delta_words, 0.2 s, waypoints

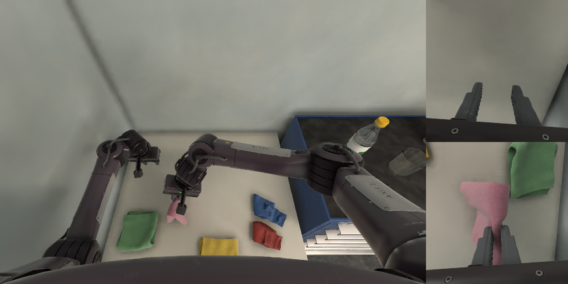R -128 680 249, -34 94 0, -94 -34 -1, 10. L -258 731 415, 0 98 21, -100 0 1, 39. Base. Head 0 54. Camera 1642, 0 82 58, 100 0 0

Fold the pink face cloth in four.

R right 1 tipaway 0 close 4 L right 0 B500500500
